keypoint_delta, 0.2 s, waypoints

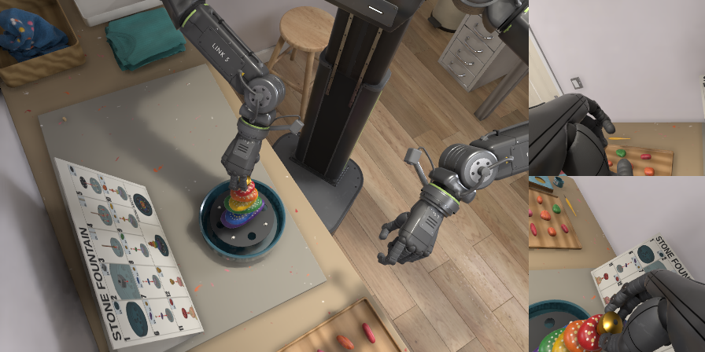R 15 798 422, 2 100 -1, -46 0 -89, 19, tips 11 23 104, 21 54 106, 5 55 105, -8 36 47, -18 36 43. L 250 689 237, -50 85 -14, 30 33 90, 20, tips 13 -16 91, 14 -62 91, 5 -37 62, -9 -34 56, -18 -33 50. Base. Camera 1068, 6 88 48, 100 -7 0

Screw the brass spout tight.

R501500501496500480499500515t501504499i499498499m500498499r501499501l500499501 L501501497500500508496498500t500501500i500501500m500500500r500500500l500500500 B500500500
